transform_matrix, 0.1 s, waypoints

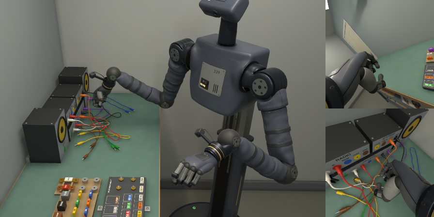R 361 -561 128, 40 20 -89, -12 -96 -26, 9, tips 17 30 106, 17 65 108, 6 43 73, -10 42 64, -22 39 57. L 527 259 264, 58 0 -82, -82 0 -58, 9, tips 18 -30 106, 18 -65 108, 7 -43 74, -10 -40 66, -21 -39 59. Base. Camera 1036 760 929, -57 -66 -48, -76 64 2
right matrix: 0.907 -0.121 0.403 0.361 -0.214 -0.957 0.196 -0.561 0.362 -0.264 -0.894 0.128; gripper: 0.009; thumb: 0.017 0.030 0.106; index: 0.017 0.065 0.108; middle: 0.006 0.043 0.073; ring: -0.010 0.042 0.064; little: -0.022 0.039 0.057
left matrix: 0.000 -0.818 0.575 0.527 -1.000 -0.001 -0.001 0.259 0.002 -0.575 -0.818 0.264; gripper: 0.009; thumb: 0.018 -0.030 0.106; index: 0.018 -0.065 0.108; middle: 0.007 -0.043 0.074; ring: -0.010 -0.040 0.066; little: -0.021 -0.039 0.059
base: 0.000 0.000 0.000

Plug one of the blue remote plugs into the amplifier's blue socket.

right matrix: 0.902 0.277 0.331 0.301 0.180 -0.938 0.296 -0.580 0.392 -0.208 -0.896 0.109; gripper: 0.010; thumb: 0.017 0.029 0.106; index: 0.017 0.064 0.108; ring: -0.010 0.041 0.065; little: -0.021 0.039 0.059
left matrix: 0.011 -0.822 0.570 0.528 -1.000 -0.011 0.004 0.259 0.003 -0.570 -0.822 0.264; thumb: 0.017 -0.029 0.106; index: 0.017 -0.064 0.107; middle: 0.006 -0.044 0.073
base: 0.000 0.000 0.001
